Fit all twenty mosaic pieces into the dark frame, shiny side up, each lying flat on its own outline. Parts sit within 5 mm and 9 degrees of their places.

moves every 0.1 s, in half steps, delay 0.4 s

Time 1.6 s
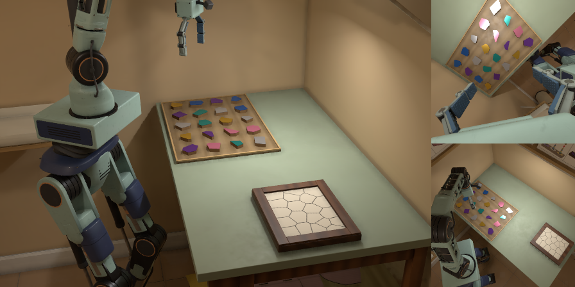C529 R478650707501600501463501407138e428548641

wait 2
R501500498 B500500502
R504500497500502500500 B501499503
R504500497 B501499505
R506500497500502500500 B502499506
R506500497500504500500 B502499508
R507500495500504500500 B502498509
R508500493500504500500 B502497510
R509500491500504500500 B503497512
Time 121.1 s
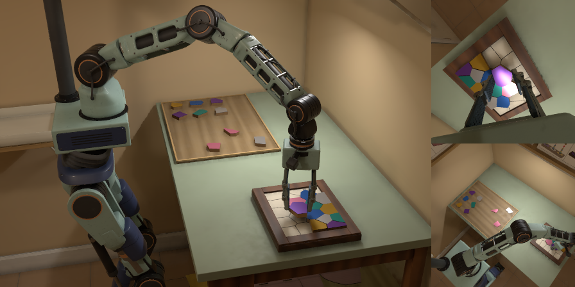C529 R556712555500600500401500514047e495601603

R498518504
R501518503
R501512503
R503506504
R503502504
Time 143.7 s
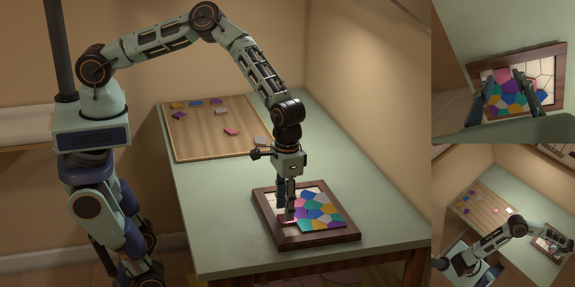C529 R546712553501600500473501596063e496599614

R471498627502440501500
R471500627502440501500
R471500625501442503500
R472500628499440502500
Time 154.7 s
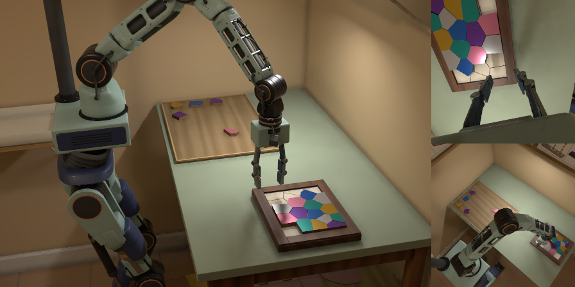C529 R535709588501600500406501466058e481575623

R444500617502480501500
R446498618501482503500
R445500620501482503500
R445500620502482501500
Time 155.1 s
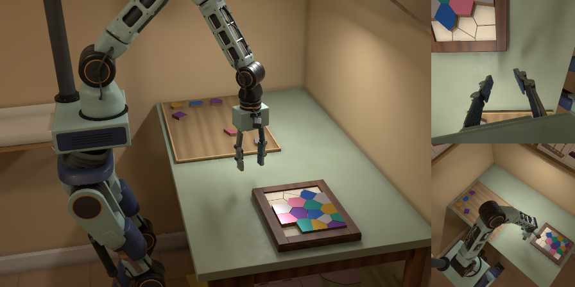C529 R523709614501600500412500453058e473568635

R445500616502482501500
R446500618502482501500
R444500622502480501500
R447498616500482500500
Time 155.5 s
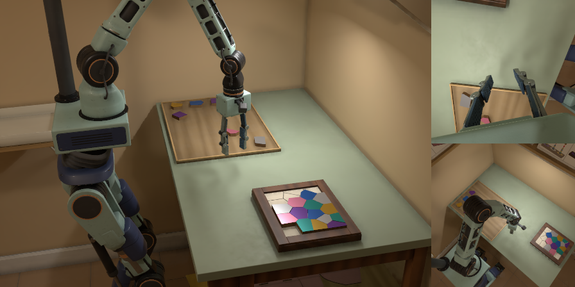C529 R510709640500600500420500441058e464564647

R447500616500482500500
R445500620502480501500
R446500618502482501500
R446500618502482501500
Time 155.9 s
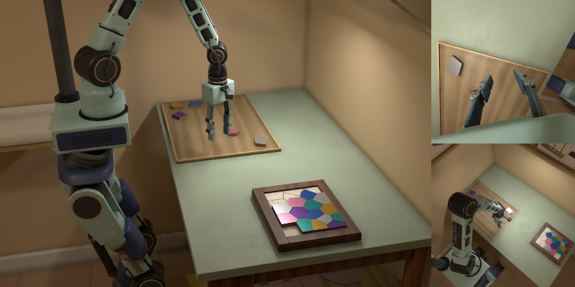C529 R498709666500600500429500430058e454563659

R446502618502482501500
R446500621502480501500
R447502619502480501500e455524551
R445502620502482501500e457530552
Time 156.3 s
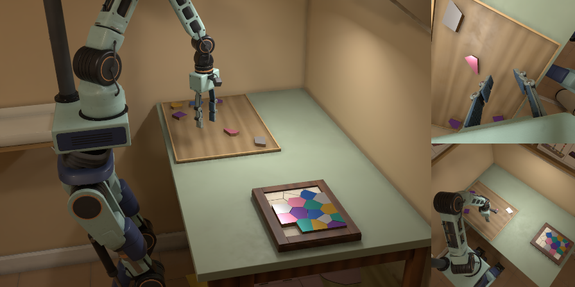C529 R486709692500600500439500421058e444565671

R444506622503482499500
R445508620503482499500
R447510616502482501500
R450514609502482501500
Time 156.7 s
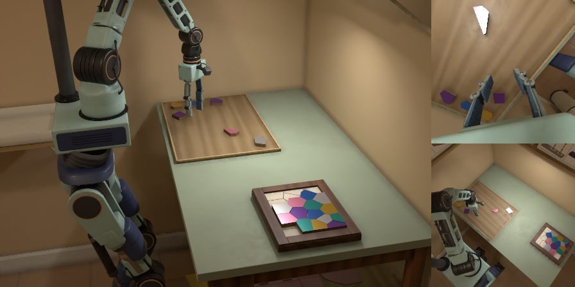C529 R474709718499600500451500413058e434570682

R457518592503484499500
R470518568503490499500
R481518542502494501500
R490514524502496501500
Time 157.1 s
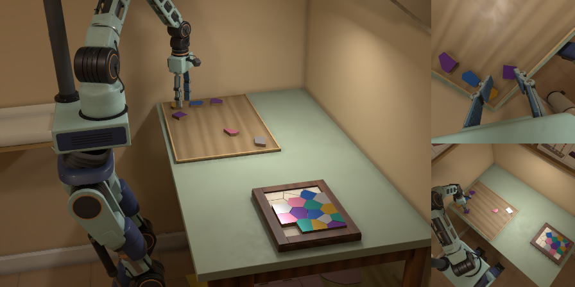C529 R462710744499600501463500407058e428580693

hold
R500502500
hold
hold
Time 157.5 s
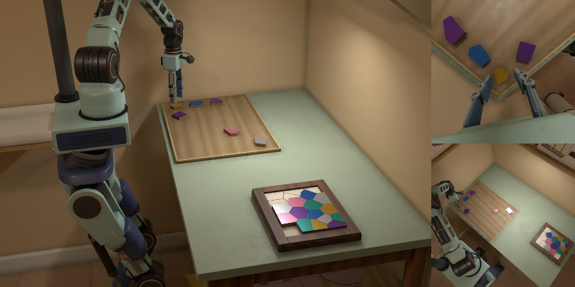C529 R455715757499600500470500404058e426587698

hold
R500516500501500498496
R502530501501500498491
R499532502
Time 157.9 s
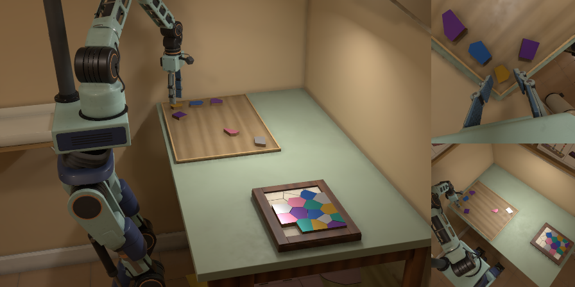C529 R455715757499600501471501404058e426587698

R501520503
R500512500
hold
hold
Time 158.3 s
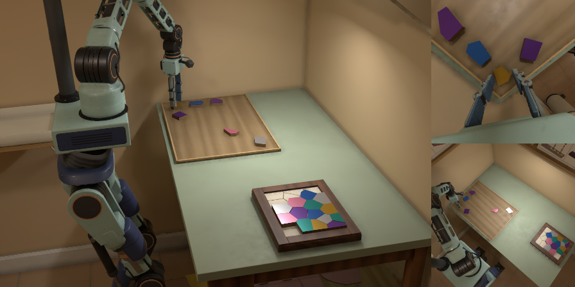C529 R455720758500600501471501404049e426590700

R500500500500500500489
hold
hold
hold
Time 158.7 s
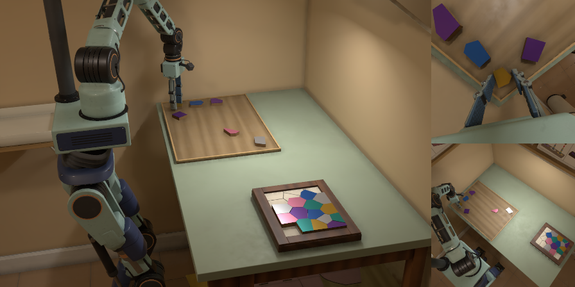C529 R455721758500600502471501404049e426591700

R500496500
R500482500500500500495
R501466498
R506458488
R516462470
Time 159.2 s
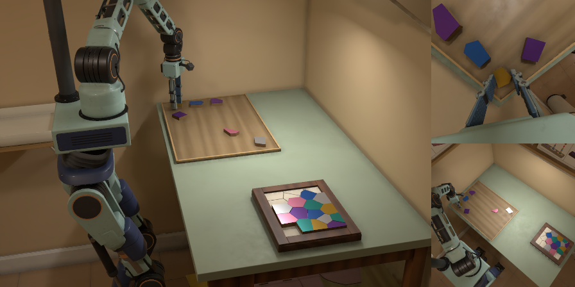C529 R455721758500600501471501404041e426591700

R533466441
R547470414
R557478399
R560484393
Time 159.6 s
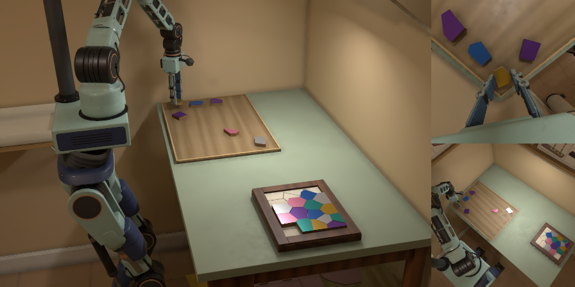C529 R456714756500600502471502404041e426584696

R558490393497502501500
R558494393
R559498391
R560500389
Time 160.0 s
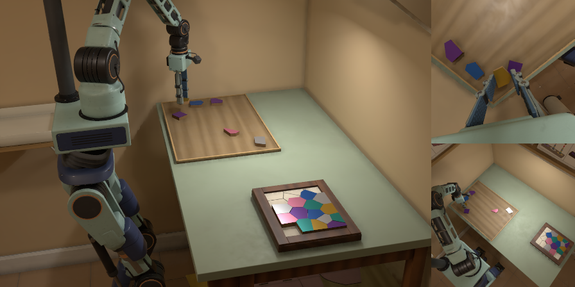C529 R467709737500600502471502404041e433573685

R559500391498502499500
R559500391
R560498393
R560500393
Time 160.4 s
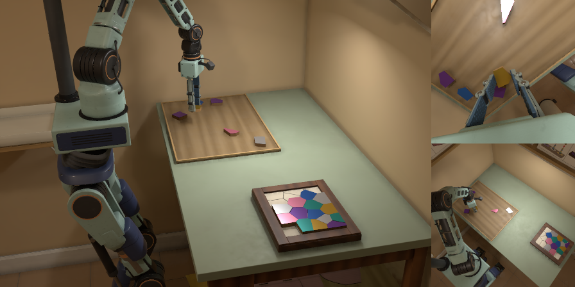C529 R480707713500600502470502405041e443567675

R560500393
R558500393498502499500
R558500393
R560500393
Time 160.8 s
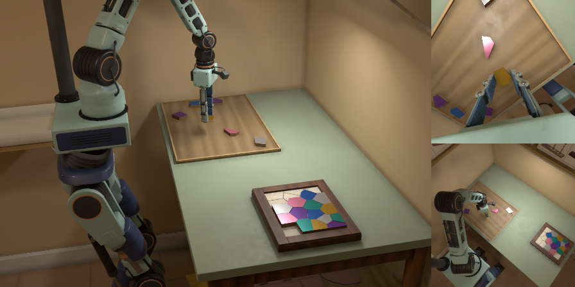C529 R493707690500600502469502405041e452564663

R559500395
R558500393497502501500
R558500393
R560500393
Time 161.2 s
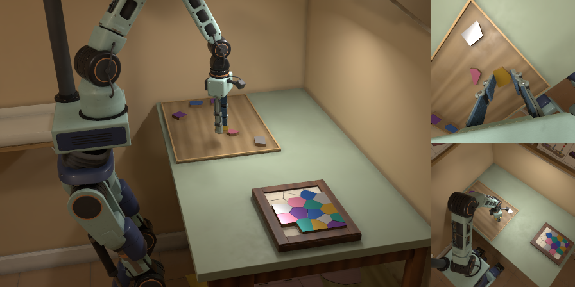C529 R506707666501600501468501405041e461564651

R560502393
R561502392
R561500392499502497500e535524450
R560500393e534526452
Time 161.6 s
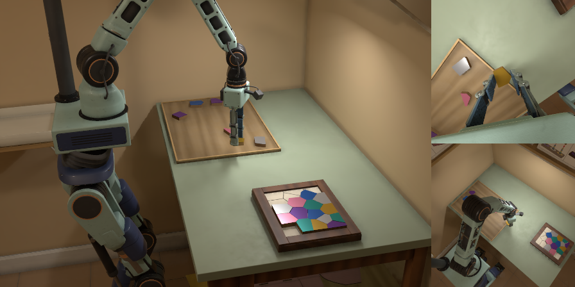C529 R519707642500600500468500405041e470566640

R560502393e536532449
R561504390
R561506390498502499500
R559506395
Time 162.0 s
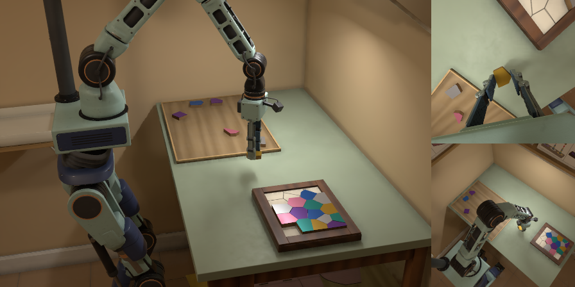C529 R531707622500600500467500406041e476570631

R550510411
R539514428
R527516453
R516514472
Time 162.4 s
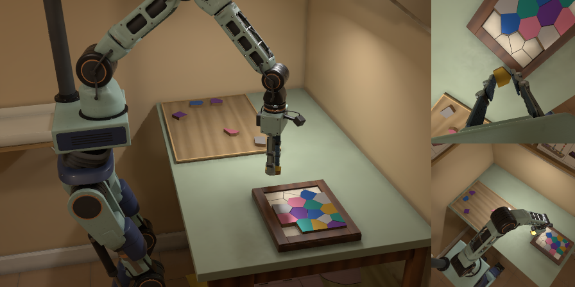C529 R546708595500600500466500406041e486581616

R508508488
R502502496
hold
hold
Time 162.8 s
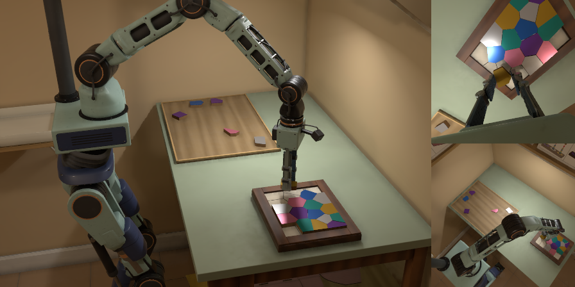C529 R554711581500600500466500406041e490588609

R502508501501504498500
R503516504503506499500
R501520503
R502518501
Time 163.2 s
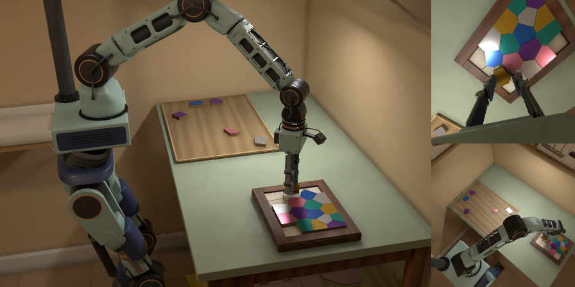C529 R554712580501600499466500406041e490588609

R502512496
R503504495
R502502496
R501502498
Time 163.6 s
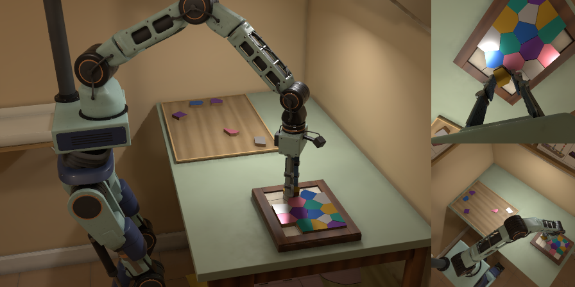C529 R554715581501600501464501407041e491591608

hold
hold
hold
R500500500500500500510
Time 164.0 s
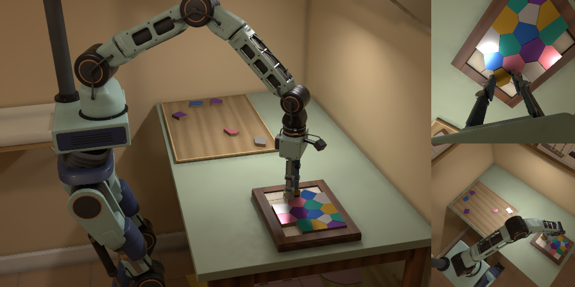C529 R555716580501600501464501407041e492592608

R500500500500500500505
hold
hold
R500490500
R500474500
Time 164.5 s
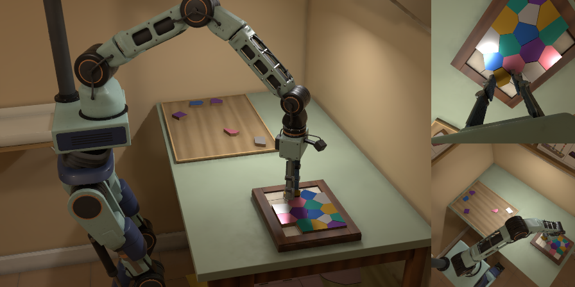C529 R555716580501600501464501407048e492592608

R496466507
R492474520
R482482547499502502503
R471488577499504502500
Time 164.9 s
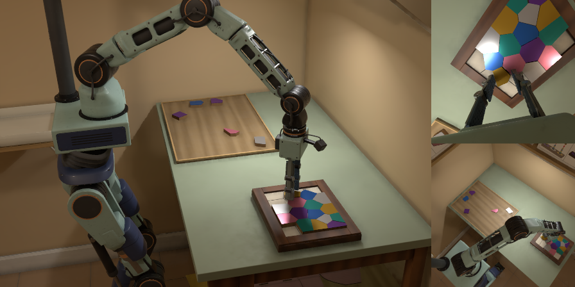C529 R555715580501600501464501407046e491590608

R463492602
R457496613500502500500
R455498617500504500500
R456500615
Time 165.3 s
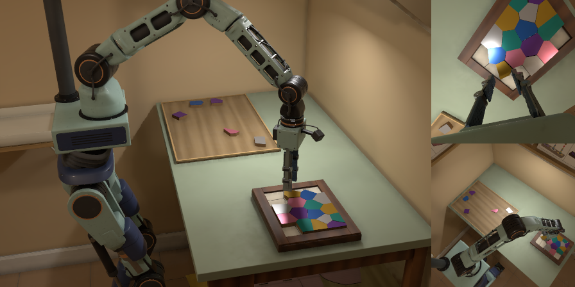C529 R552710587501600500463501407049e488583614

R455500617501504503500
R456500615
R456500615502502501500
R455500617502502501500
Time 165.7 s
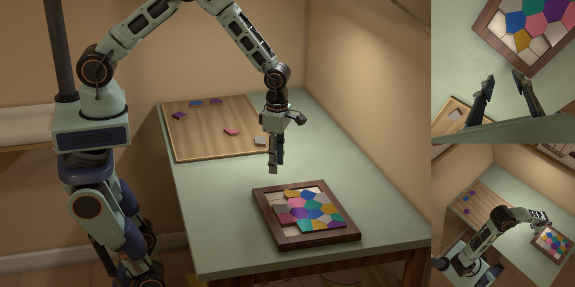C529 R543709612502600500460501408049e482575628

R456500615501504503500
R458502616
R457504617502504501500
R456506615
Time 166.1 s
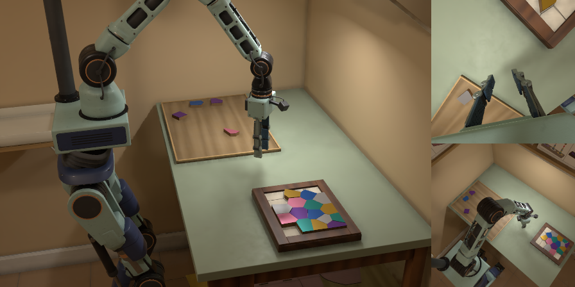C529 R533709637501600500459501409049e475572642

R457508613500502500500
R456512615500502500500
R461514606500504500500
R468516587
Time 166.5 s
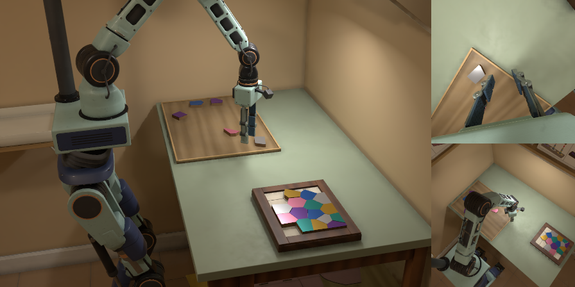C529 R525709659500600501456501410049e470571652

R476518564502502501500
R485520542
R493514521
R498506508
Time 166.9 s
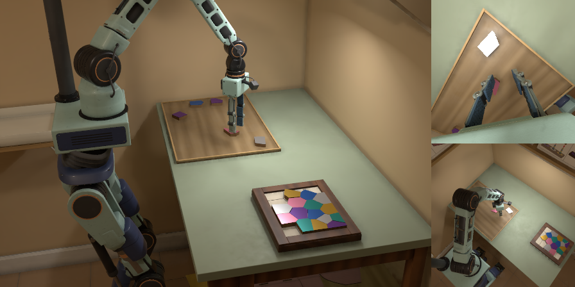C529 R514712686500600500454500411049e463574668

hold
R500500500
hold
R498508499500500500495
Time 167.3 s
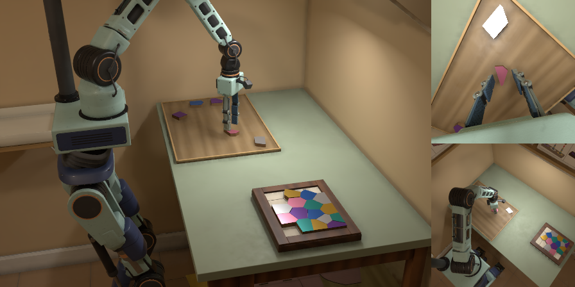C529 R511716694500600500453500412049e462577672

R499520497500498500500
R498528499500498500494
R500524500
R500516500
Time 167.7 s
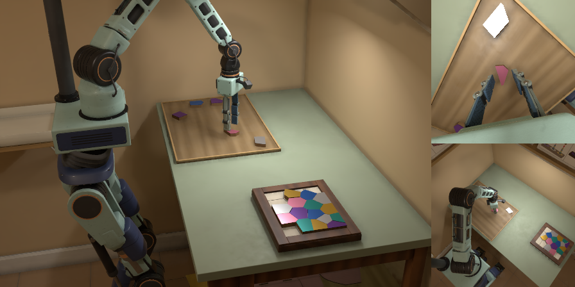C529 R511716694500600501453501412049e463577672

R500508500
hold
hold
R500500500500500500488
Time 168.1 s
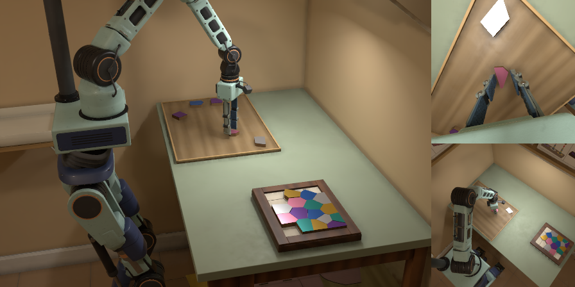C529 R511721694500600501454501411040e465580673

hold
hold
hold
hold
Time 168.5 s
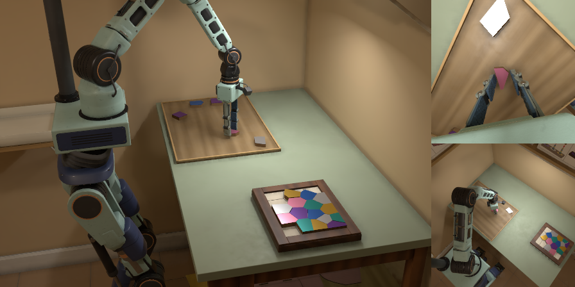C529 R511722694500600501454501411040e465580673

hold
R500490500500500500494
R500474500
R504462493500498500500
R508458480500496500500
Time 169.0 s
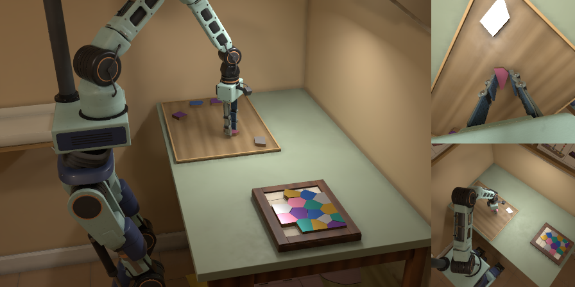C529 R511722694500600501454501411032e465580673

R520462456500492500500
R532468429500488500500
R542476407500484500500e520482448
R547482396500480500500
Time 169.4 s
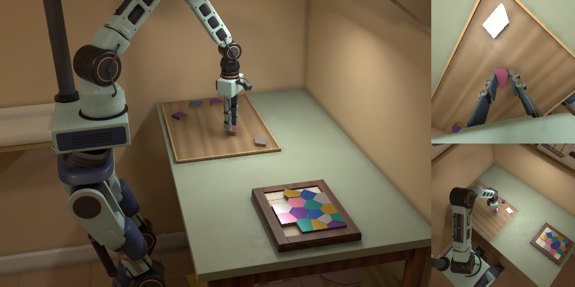C529 R512715692500600501455501411031e463575670

R548488394500480500500
R547494392497480501500
R549496392497480501500
R549498392498480499500
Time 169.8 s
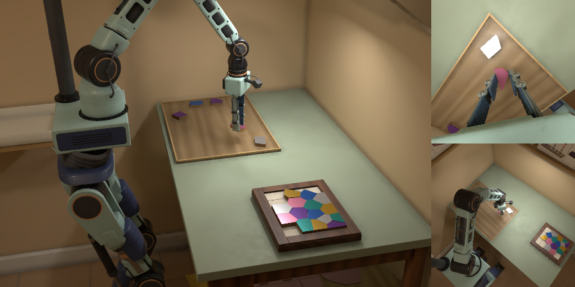C529 R521709674501600501466501406031e467571658

R550500391498480499500
R549502392500480500500
R549500392500480500500
R548500394499482497500
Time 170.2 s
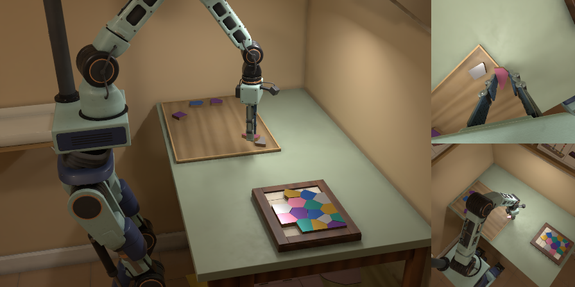C529 R531708650500600500481500402031e474571645

R548502394499482497500
R549502392498480499500
R549506392500480500500
R549508392500480500500
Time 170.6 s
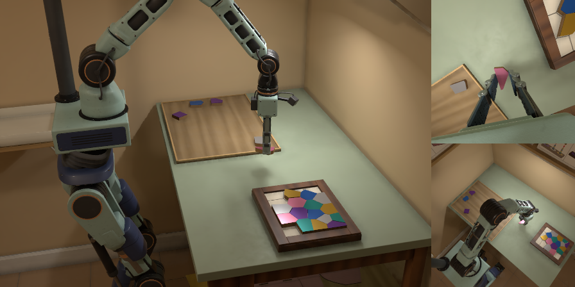C529 R542708626500600500496500400031e481575631

R544510401499482497500
R539512416499484497500
R529514440499488497500
R517514464498494499500
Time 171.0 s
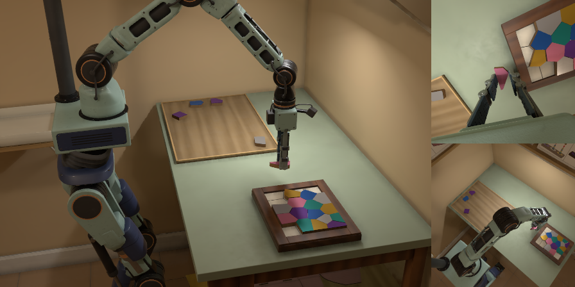C529 R553709603500600500511500401031e487583616

R510512480498496499500
R504506493
hold
hold
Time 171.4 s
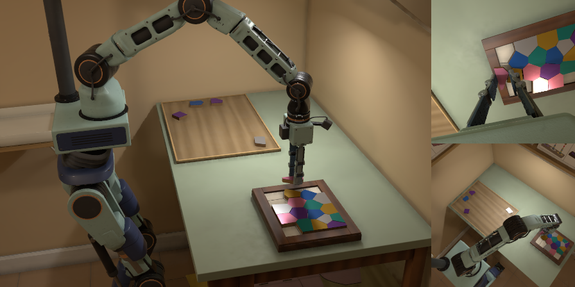C529 R559712589501600500520500402031e490590608

hold
R500506500
R500510500
R500514500
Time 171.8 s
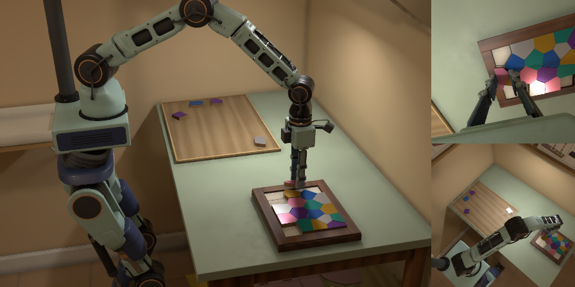C529 R560712588501600500521500402031e491591607

R500516500
R499512497
R498504495
R498500495
hold
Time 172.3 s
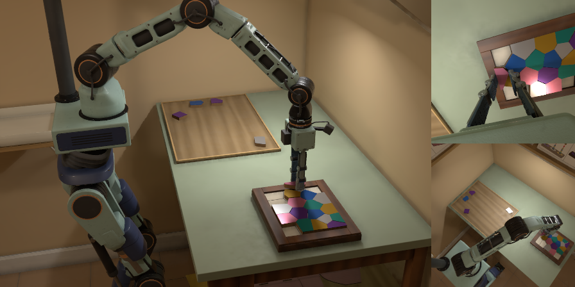C529 R560715588501600500521500402031e492592607

R500504500
hold
R500502500
hold
